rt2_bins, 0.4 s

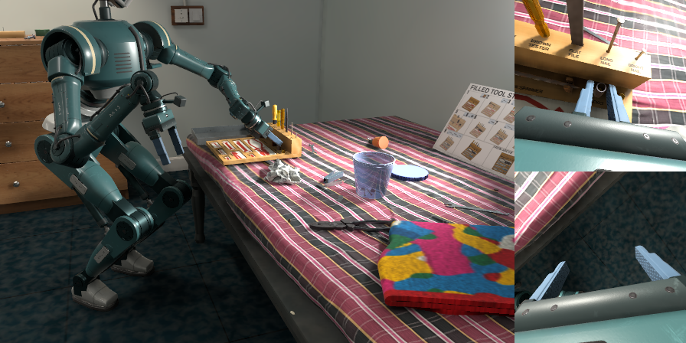R 454 -316 178, 34 0 -94, 22 -97 8, 110. L 551 301 59, 57 48 -66, 65 -76 1, 22. Base. Camera 1107 -1369 575, -34 88 -34, 93 36 0

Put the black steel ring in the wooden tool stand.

0 128 128 128 128 128 128 0 95 113 172 122 135 135 187 128 128 128
